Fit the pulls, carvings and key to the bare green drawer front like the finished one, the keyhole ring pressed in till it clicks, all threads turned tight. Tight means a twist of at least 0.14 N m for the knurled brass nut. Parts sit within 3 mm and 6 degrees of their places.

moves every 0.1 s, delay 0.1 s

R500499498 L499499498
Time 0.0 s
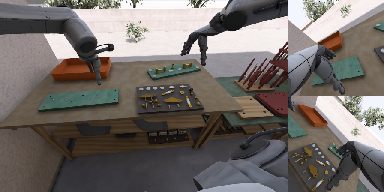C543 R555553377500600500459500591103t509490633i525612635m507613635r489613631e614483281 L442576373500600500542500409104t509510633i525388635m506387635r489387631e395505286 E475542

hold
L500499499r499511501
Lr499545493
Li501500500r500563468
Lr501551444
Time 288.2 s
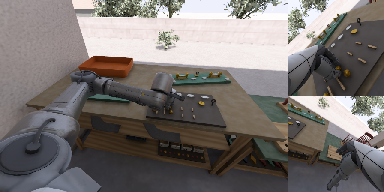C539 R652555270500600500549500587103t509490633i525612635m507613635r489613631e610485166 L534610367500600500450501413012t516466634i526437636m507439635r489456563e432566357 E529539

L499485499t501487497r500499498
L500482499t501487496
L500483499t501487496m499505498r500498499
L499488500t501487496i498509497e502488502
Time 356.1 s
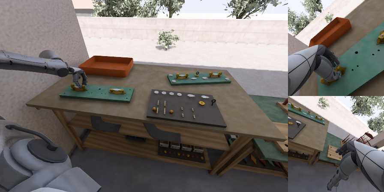C539 R652554270500600500549500587103t509490633i525612635m507613635r489613631e610485166 L396602409500600499486499401024t515469634i526429635m506429635r489456571e373515306 E529539

L500500499501493500500
L500499499501497500500
hold
hold
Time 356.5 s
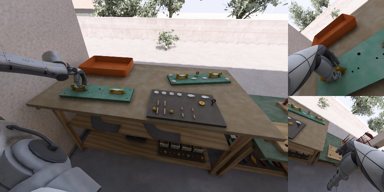C539 R652554270500600500549500587103t509490633i525612635m507613635r489613631e610485166 L396602409499600500492500400024t515469634i526429635m506429635r489456571e373514306 E529539

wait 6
L501499498
L501500498
L500500498
hold
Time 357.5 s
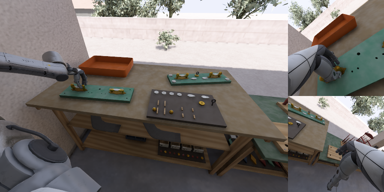C539 R652554270500600500549500587103t509490633i525612635m507613635r489613631e610485166 L397603409499600500492500400024t515469634i526429635m506429635r489456571e373514306 E529539

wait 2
Lt500498500i500503500m501502500
Lt501496500i500504500m501504500
Li500504500
Lt500497500i500504500m500504500
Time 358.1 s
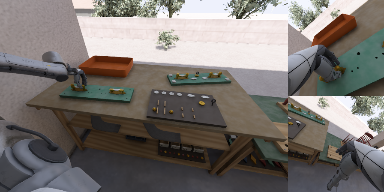C539 R652554270500600500549500587103t509490633i525612635m507613635r489613631e610485166 L397603409499600500492500400019t516467634i526432635m507432635r489456571e373514306 E529539

Lt500502500i500504500m500504500
Li500505500m500504500
Lt500494499i499502499m499502499
Lt502482495i498507497m499507497r500500498
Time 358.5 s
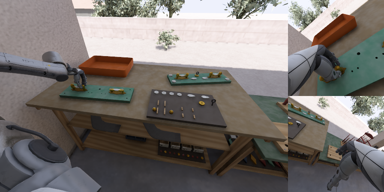C539 R652554270500600500549500587103t509490633i525612635m507613635r489613631e610485166 L397603409499600500492500400016t516468634i526436636m507435635r489456571e373514306 E529539

Lt503472490i498512495m499512494r500500497
Lt503471488i498514494m499513493r500500497
Lt503471488i498515494m499514493r500500497
Lt502472489r500500497
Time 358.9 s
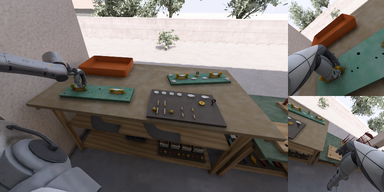C539 R652554270500600500549500587103t509490633i525612635m507613635r489613631e610485166 L397603409499600500492500400012t516464634i526437635m506436634r489456568e373514306 E529539

L500498499t502475490i497513495m500512494r500500497
Lt501481493i497509497m500509496r500499497
Lt501480493r500499497
Lt501480493r500499497
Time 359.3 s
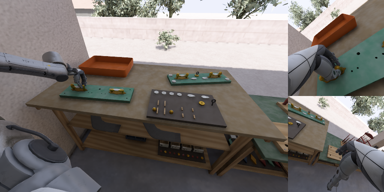C539 R652554270500600500549500587103t509490633i525612635m507613635r489613631e610485166 L397603409499600500492500400012t516464634i525436635m506436635r489455564e373514306 E529539

L500498499500507500500t501480493
L499499499500518500500t501480493r500499498
L499499499500526500500t501479493i498511496m500510496
L499499499500529500500t501476491i498514495m500511495r499499499
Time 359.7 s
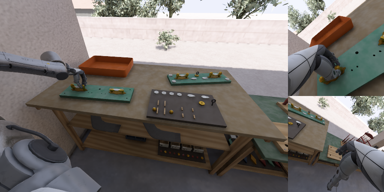C539 R652554270500600500549500587103t509490633i525612635m507613635r489613631e610485166 L396603409499600500476500403012t516464634i525435635m506436634r489454561e373515306 E529539

L500499499500531500500t501474490i498516494m500512495
L501499499499531500500t501473488i497517493
L502498499500524500500t501473489
L502498499500512499500t501474489
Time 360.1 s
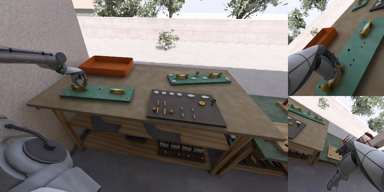C539 R652554270500600500549500587103t509490633i525612635m507613635r489613631e610485166 L396603409499600500437500422010t516463633i526436635m506438634r488454560e373520310 E529539

L502498498t501473489
Lt501473489m500510495
L502498498500501501500t500473489
Lt500473489
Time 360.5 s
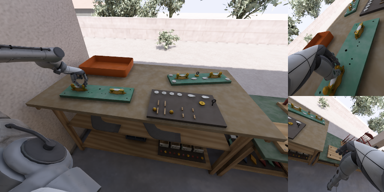C539 R652554270500600500549500587103t509490633i525612635m507613635r489613631e611485166 L396603409500600500433501426010t516463634i525436635m506438634r488454560e373521310 E529539

Lt500473489
L501498499500500500500t500473489
Lt500473489
Lt500473489
Lt499473489
L500499499500500500500t499473489
Lt499473489
Lt499473488
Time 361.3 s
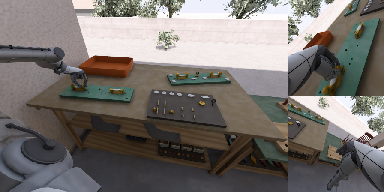C539 R652554270500600500549500587103t509490633i525612635m507613635r489613631e610485166 L396603409500600500433500426010t516463634i525436635m506438634r488454560e373521311 E529539

Lt499473488
Lt499480493i498512496m500507497
Lt499494499i500503499m500502499
Lt500501500i500499500m500499500
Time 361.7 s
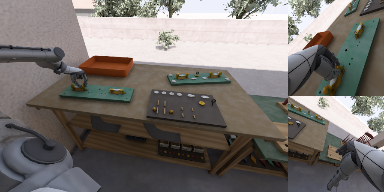C539 R652554270500600500549500587103t509490633i525612635m507613635r489613631e610485166 L396603409500600500433500426013t516465634i526434635m506437634r488454560e373521311 E529539

hold
Li499500500m500499500
Lt500500499i499499500m500499500
Lt500503500i500497500m500496500
Lt499504500i500495500m500495500
Lm500495500
Li500499500r500501504
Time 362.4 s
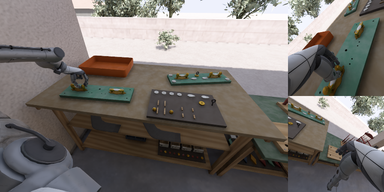C539 R652554270500600500549500587103t509490633i525612635m507613635r489613631e610485166 L396603409500600500433500426022t515469634i525429636m506432634r488454560e373521311 E529539

Lr501503507
Lm501499501r501503507
L501498499500499500500t500500501r500501506
L501497498500496500500r500500504
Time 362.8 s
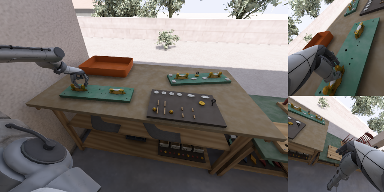C539 R652554270500600500549500587103t509490633i525612635m507613635r489613631e610485166 L396603409500600500433500425024t515470634i525430635m507430635r489457568e373521311 E529539

L501496498500490500500r500500503
L499497498500481500500
L499498498500473500500
L500499499501471500500
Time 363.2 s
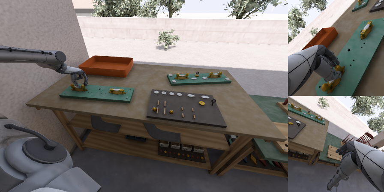C539 R652554270500600500549500587103t509490633i525612635m507613635r489613631e610485166 L396602408500600499455499411024t515469635i525430635m507430635r489457571e373517307 E529539

L501498499501473500500
L502499499501478500500
L502500499501484500500
L501500499501490500500
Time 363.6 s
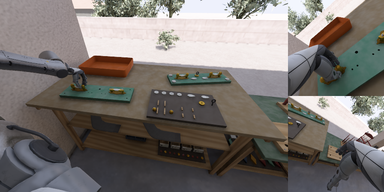C539 R652554270500600500549500587103t509490633i525612635m507613635r489613631e610485166 L396602409500600500486500401024t515469635i525430635m507430635r489457571e373514306 E529539

L500499499501493500500
hold
hold
hold
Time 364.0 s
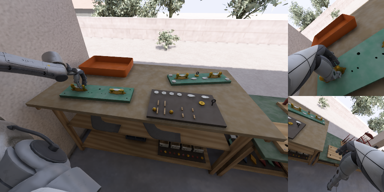C539 R652554270500600500549500587103t509490633i525612635m507613635r489613631e610485166 L396602409500600500492500400024t515469635i525430635m507430635r489457571e374514306 E529539

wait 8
Lt501496500i500504500m500504500
Lt501494500i500505500m500505500
Li500505500m500506500
Lt501495500i500505500m500506500
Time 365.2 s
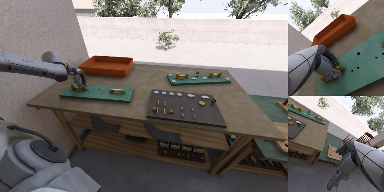C539 R652554270500600500549500587103t509490633i525612635m507613635r489613631e610485166 L396602409500600500492500400016t516465635i525434636m507434636r489457571e374513306 E529539

Lt500498499i500501499m500502499
Lt501486496i499506498m499506497r500500499
Lt503475491i498511496m499511494r500500497
Lt504468486i498515494m499515492
Lt503473489i498513495m499513494r500500497
Lt502478491i498511496m499510495r500500497
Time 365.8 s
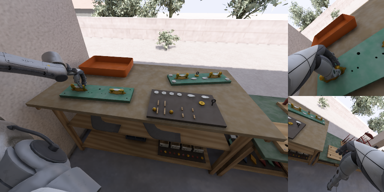C539 R652554270500600500549500587103t509490633i525612635m507613635r489613631e610485166 L396603408500600500492500400011t516462634i526436635m507435635r489457568e374514306 E529539

L501498500500500500500t502475490i497512496m500512495r500500497
Lt503472488i497514495m500512494r500499497
Lt503471487m500513494r500499497
Lt503471487r500499497
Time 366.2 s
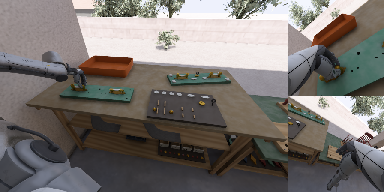C539 R652554270500600500549500587103t509490633i525612635m507613635r489613631e610485166 L397603409500600500492500400011t516463634i526436635m506436635r489456564e374514306 E529539

L500498499500506500500t503471487r500499497
L500498499500518500500t503471487
L500498500500526500500t502471488i497515494r500499499
L500498500500528500500t502471488r500498499
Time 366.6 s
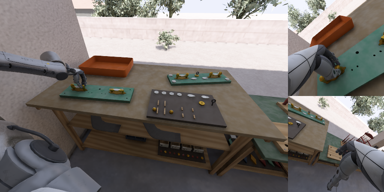C539 R652554270500600500549500587103t509490633i525612635m507613635r489613631e610485166 L396603408500600500476500403011t516462634i526435636m506436635r489455561e373515306 E529539

L501498499500529500500t502471487i497517493m500512494
L503498499500530500500t502473488m500510495
L504498498500526500500t501479492i498515495m500506497
L504497498500515499500t501476491i498517494m499507497
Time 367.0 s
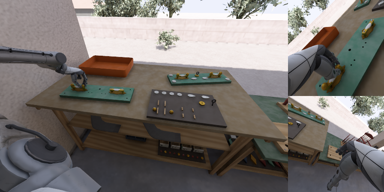C539 R652554270500600500549500587103t509490633i525612635m507613635r489613631e611485166 L396603409500600501439500421010t517462634i525433636m507439634r489453560e373520310 E529539

Lt502473489i498518493m499508496
Lt502471488i498519493
Lt502471488
L501498499500500500500t502471487
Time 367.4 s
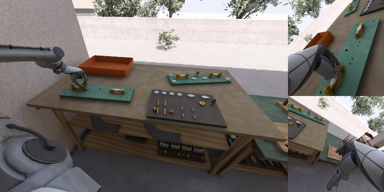C539 R652554270500600500549500587103t509490633i525612635m507613635r489613631e611485166 L396603409501600501433501426010t516462634i525434636m506439634r489453560e373521311 E529539

Lt501471487
L501498498t501471487
Lt501471488
L501499499t501472488
Lt501472488
Lt501471488
Lt501471488
Lt500477491i498515494m500505497
Lt500491497i499506498m500502499
Lt500501500i500499500m500499500
hold
Li500499500m500499500
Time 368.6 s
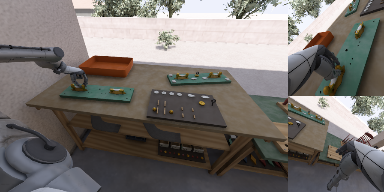C539 R652554270500600500549500587103t509490633i525612635m507613635r489613631e610485166 L396603409501600501433501426014t516465634i525432636m506438634r489453560e373521311 E529539

Lt500500499i500499500m500499500
Lt500501500i500497500m500497500
Lt499505500i500496500m500493500r500501503
Lt499505500i500498500m501493501r500501505
Lt500503500r500501506
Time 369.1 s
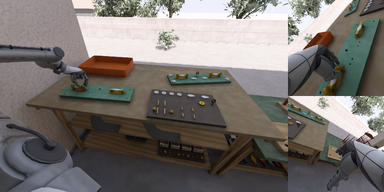C539 R652554270500600500549500587103t509490633i525612635m507613635r489613631e610485166 L396603409500600501433501426023t515469634i525428636m506431635r489454563e373521311 E529539

Li500501500r500501506
Lr500501505
Lr500502504
L501497498500496500500
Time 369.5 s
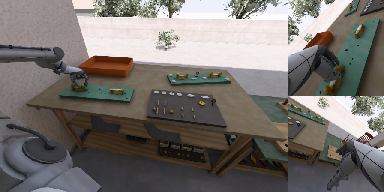C539 R652554270500600500549500587103t509490633i525612635m507613635r489613631e610485166 L396603409500600501433501426024t515470634i525429636m506430635r489456570e373521311 E529539

L501497498500491501500
L501498498500483501500
L500498499500475501500
L500498499500472500500
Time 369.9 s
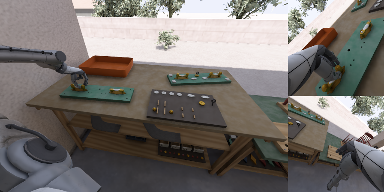C539 R652554270500600500549500587103t509490633i525612635m507613635r489613631e610485166 L396602409499600499453499412024t515470634i525429636m506430635r489457571e373517308 E529539

L501498499501472500500
L502499498501477500500
L502500498501483500500
L501499499501488499500
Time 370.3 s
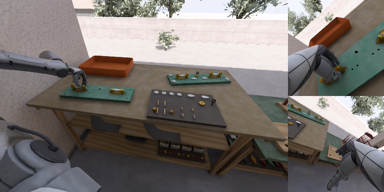C539 R652554270500600500549500587103t509490633i525612635m507613635r489613631e610485166 L396602409499600499485499401024t515470634i525429636m506430635r489457571e374514306 E529539

L500499499501492499500
L500499499501496500500
hold
hold
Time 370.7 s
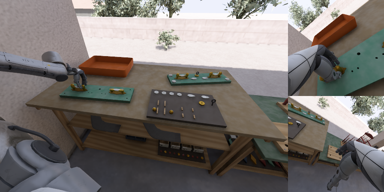C539 R652554270500600500549500587103t509490633i525612635m507613635r489613631e610485166 L397602409500600500492500400024t515470634i525429636m506430635r489457571e374513306 E529539

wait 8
Lt500497500i500504500m500503500
Lt501496500i500506500m500505500
Lt501496500i500506500m500505500
Lt501496500i500506500m500505500
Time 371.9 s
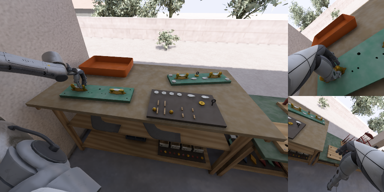C539 R652554270500600500549500587103t509490633i525612635m507613635r489613631e610485166 L397602409500600500492500400017t516467634i526434636m506434635r489457571e374513306 E529539

Li500502499m500505500
Lt500496499i499504499m500502499
Lt501485495i498509497m500507496r500500498
Lt502479492i498512496m500509495r500500497
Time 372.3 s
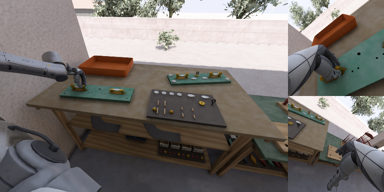C539 R652554270500600500549500587103t509490633i525612635m507613635r489613631e610485166 L397602409500600500492500400013t516465634i525436636m507436635r489457570e374513306 E529539

Lt502479493r500500497
Lt502479493i498513496m499510496r500500497
Lt502479492i497513495m499511495r500500497
Lt502478492r500500497
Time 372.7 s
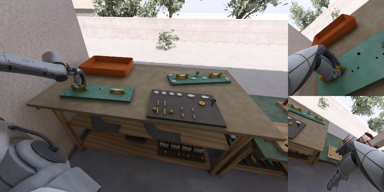C539 R652554270500600500549500587103t509490633i525612635m507613635r489613631e610485166 L397602409500600500492500400011t516464634i526437636m506437635r489457566e374513306 E529539

Lt502477492i497513495r500499497
Lt502477491r500499497
L500499499500506500500t502476491i498514495r500499497
L500499499499517500500t502476491r500499498
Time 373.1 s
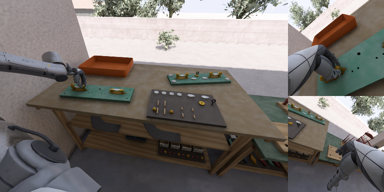C539 R652554270500600500549500587103t509490633i525612635m507613635r489613631e610485166 L396603409500600500489500401011t516464634i526437636m506438635r489455562e374513306 E529539

L500499499499525500500t502474489i497515494m500511494
L500499499500528500500t503471488i496517493m500513494r500498499
L500499499500530500500t503471488
L501499498500531500500t503472488
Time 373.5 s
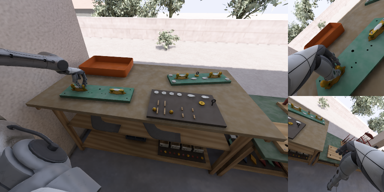C539 R652554270500600500549500587103t509490633i525612635m507613635r489613631e610485166 L396603409500600500453500412010t516464634i527436636m506438635r489453561e373517308 E529539

L502499498500526500500t503472488m500512494
L503498497500515500500t502472488i496519492m499510495
Lt502472488m499508496
Lt502472488i496520492
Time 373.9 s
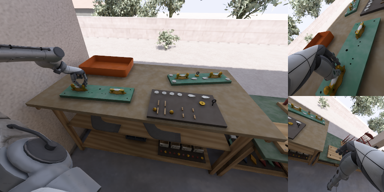C539 R652554270500600500549500587103t509490633i525612635m507613635r489613631e611485166 L396603409500600501433501426009t516463634i527435636m506442634r489453560e373520310 E529539

Lt502472488m500506496
Lt502472488m500506497
L501498499500500500500t502471488
Lt502471488m501505497
L501498498t502471488
Lt502471487m500503498
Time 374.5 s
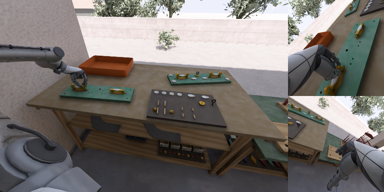C539 R652554270500600500549500587103t509490633i525612635m507613635r489613631e611485166 L396602409500600501433501426008t516463634i528436636m507443633r489453560e373521311 E529539

Lt501479492i496514495m500502499
Lt500494499i499504499m500501500
Lt500501500i500499500m500501500
Lm500500499
Lt500500499m500499499
Lt500500499i500499500
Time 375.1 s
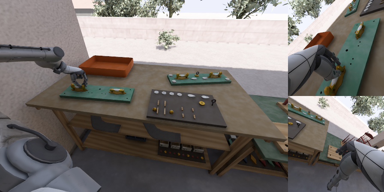C539 R652554270500600500549500587103t509490633i525612635m507613635r489613631e610485166 L396602409500600501433501426012t516466634i528434636m506441633r489453560e373521310 E529539

Lt500502499i500497499m500496500
Lt499506500i499493499m500489501r500502503
Lt499505501i499495500m500487502r500503507
Lt500502501i499498500m500490502r500503507
Li499501500m500497501r500501506
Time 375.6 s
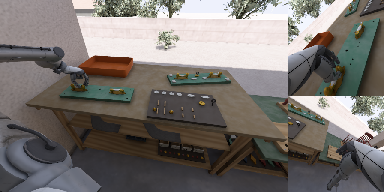C539 R652554270500600500549500587103t509490633i525612635m507613635r489613631e610485166 L396602409500600501433501426026t515471634i527428636m506430634r489456566e373521311 E529539

Lt500498500m500501501r500500504
L500499499500499500500t500499500
L501498499499496500500
L501498498499490501500r500500501
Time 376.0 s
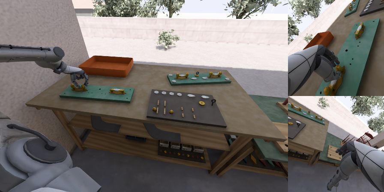C539 R652554270500600500549500587103t509490633i525612635m507613635r489613631e610485166 L396602409500600500434500425025t515470634i526429635m506429635r489456571e373520310 E529539

L500499498500480501500
L499498498500473501500
L500498499501472500500
L501498499501473500500
